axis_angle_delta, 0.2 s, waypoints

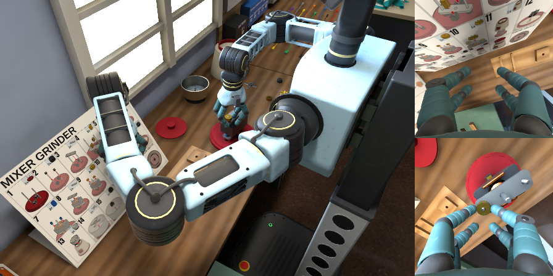R 324 3 134, 0 0 -100, -61 -79 0, 22, tips 19 -19 131, 19 19 131, -19 17 131, -19 -17 131. L 426 358 200, -1 0 -100, -23 -97 0, 43, tips 19 30 131, 19 -30 131, -19 -29 131, -19 30 131. Base. Camera -68 674 815, 42 -57 -70, -81 -58 0

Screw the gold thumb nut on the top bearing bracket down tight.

right position: 0.9 0.5 0.0; rotation: 0.00 0.00 -1.00 33.0; gripper: 0.4; thumb: 0.0 0.7 -0.3; index: 0.0 -1.0 -0.4; middle: 0.0 -1.0 -0.4; ring: 0.0 1.0 -0.4
left position: 0.0 0.0 0.0; gripper: 4.3; thumb: 0.0 0.0 0.0; index: 0.0 0.0 0.0; middle: 0.0 0.1 0.0; ring: 0.0 0.0 0.0
base: 0.0 0.0 0.0
